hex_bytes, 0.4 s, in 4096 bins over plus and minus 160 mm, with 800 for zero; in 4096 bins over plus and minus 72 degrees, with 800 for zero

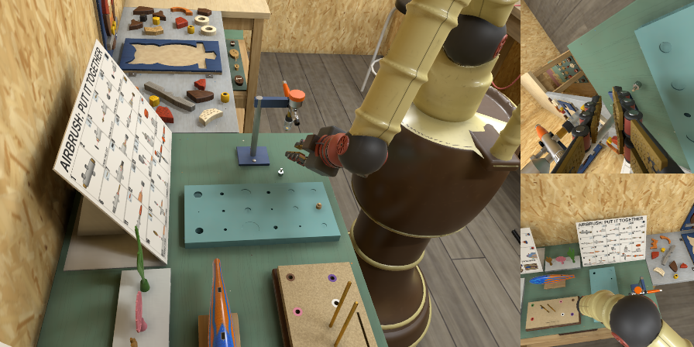R 151 621 748, -24 64 73, -35 64 -68, 16. Base. Camera 713, 7 68 73, 100 -10 0

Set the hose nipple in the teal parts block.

77E93F85E79C98BB9EE04800800800
